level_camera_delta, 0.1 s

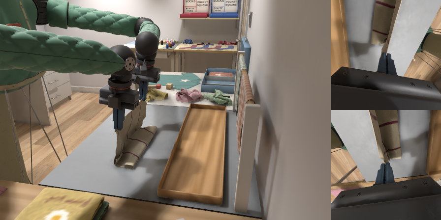R -152 360 756, -11 99 3, 96 11 -25, 2. L -93 346 984, -12 99 2, -97 -12 23, 2. Base. Camera 494, 0 38 93, 100 1 0

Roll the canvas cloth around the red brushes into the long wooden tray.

R518503495500500503498 L520504495500500502498 B500500500
